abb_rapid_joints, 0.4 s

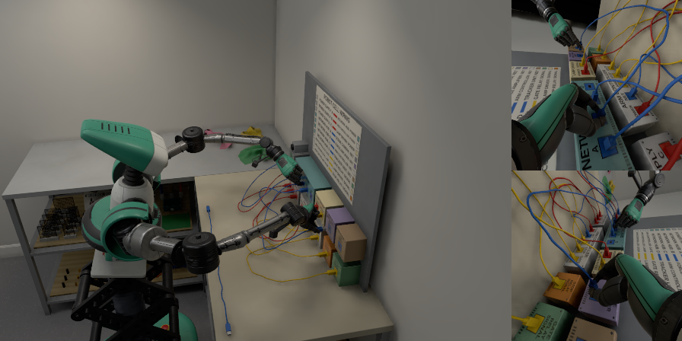R joints 119 49 -108 79 127 -37 -86, 695 -189 169, 68 -1 -73, 4 100 2, 3, tips 15 35 124, 16 60 125, 7 46 62, -10 44 55, -22 42 50. L joints 112 38 -100 65 129 -41 -92, 731 143 169, 68 -4 -73, 2 100 -4, 1, tips 19 -35 123, 16 -58 125, 6 -45 63, -10 -43 56, -22 -42 51. Torso joints 191. Base. Camera 235 -1351 1091, 18 86 -48, 98 -20 -1
T_ROB_R: MoveAbsJ [119.3,48.7,-108.1,79.3,126.7,-37.3,-85.9], vmax, fine, tool0;
T_ROB_R: g_MoveTo 2.6;
T_ROB_R: Set_thumb [15.4,35.0,124.2];
T_ROB_R: Set_index [15.7,59.6,124.7];
T_ROB_R: Set_middle [6.8,45.6,62.4];
T_ROB_R: Set_ring [-10.2,43.6,55.2];
T_ROB_R: Set_little [-22.0,41.8,50.1];
T_ROB_L: MoveAbsJ [112.1,37.9,-100.3,65.4,129.3,-41.2,-92.5], vmax, fine, tool0;
T_ROB_L: g_MoveTo 1.2;
T_ROB_L: Set_thumb [18.7,-35.3,123.4];
T_ROB_L: Set_index [15.8,-58.2,125.5];
T_ROB_L: Set_middle [6.5,-44.8,62.8];
T_ROB_L: Set_ring [-10.0,-43.4,55.6];
T_ROB_L: Set_little [-22.3,-42.4,50.8];
Set_torso [191.4];
Set_base [0.0,0.0,0.0];

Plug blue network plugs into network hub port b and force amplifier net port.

T_ROB_R: MoveAbsJ [118.9,48.4,-107.9,78.7,127.0,-37.4,-86.2], vmax, fine, tool0;
T_ROB_R: g_MoveTo 0.0;
T_ROB_R: Set_thumb [17.6,51.0,118.9];
T_ROB_R: Set_index [17.7,45.4,119.6];
T_ROB_R: Set_middle [6.8,45.7,62.7];
T_ROB_R: Set_ring [-10.4,43.7,55.8];
T_ROB_R: Set_little [-22.3,41.8,50.0];
T_ROB_L: MoveAbsJ [112.0,37.9,-100.5,65.6,129.1,-40.5,-92.3], vmax, fine, tool0;
T_ROB_L: g_MoveTo 0.0;
T_ROB_L: Set_thumb [19.9,-68.2,106.9];
T_ROB_L: Set_index [23.4,-24.1,106.4];
T_ROB_L: Set_middle [6.4,-44.8,62.9];
T_ROB_L: Set_ring [-10.3,-42.7,56.2];
T_ROB_L: Set_little [-22.0,-42.4,51.0];
